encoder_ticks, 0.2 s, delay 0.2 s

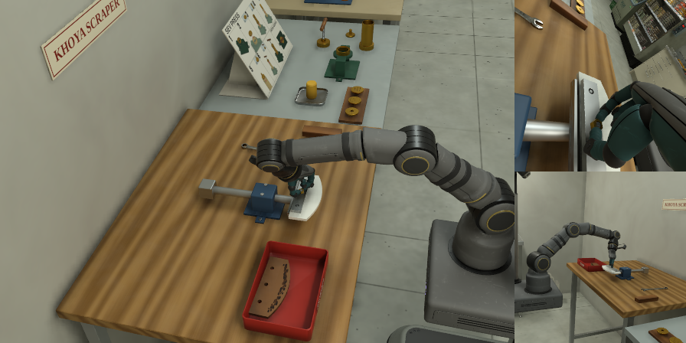R joints -18 42 -15 61 -18 102 130, 511 -4 72, 0 0 -100, -57 -82 0, 4, tips 14 26 90, 16 49 93, 6 37 53. Torso joints 461. Base. Camera 272 1031 1023, 25 -73 -63, -96 -28 -6
1839,2528,1883,2746,1840,3208,3530,4,14,26,90,16,49,93,6,37,53,461,0,0,2048

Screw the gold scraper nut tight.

1801,2299,1921,3085,1647,2849,3212,10,14,22,90,16,54,92,6,37,54,461,0,0,2048
